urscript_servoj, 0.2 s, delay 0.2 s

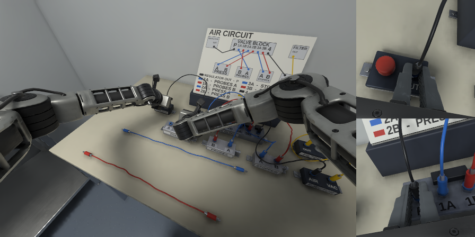R joints 84 8 -124 86 -156 87 128, 573 -97 60, 83 -37 -41, -41 -91 0, 12. L joints 76 23 -96 71 -131 37 45, 650 60 61, 66 -28 -70, -40 -92 0, 12. Torso joints 450. Base. Head 0 45. Camera 118 0 476, 71 0 -71, 0 -100 0
servoj([1.4663, 0.1460, -2.1624, 1.4989, -2.7252, 1.5207, 2.2280]) # right
rq_move(228) # right
servoj([1.3208, 0.3975, -1.6708, 1.2401, -2.2849, 0.6527, 0.7938]) # left
rq_move(228) # left
set_torso([0.450])
set_base([0.000, 0.000, 0.0000])
set_head([0.0010, 0.7861])

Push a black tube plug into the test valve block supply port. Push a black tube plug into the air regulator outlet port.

servoj([1.4406, 0.1406, -2.1583, 1.4720, -2.7051, 1.4849, 2.2212]) # right
rq_move(255) # right
servoj([1.3101, 0.3744, -1.6877, 1.1921, -2.2218, 0.6563, 0.7398]) # left
rq_move(255) # left
set_torso([0.449])
set_base([0.000, 0.000, 0.0001])
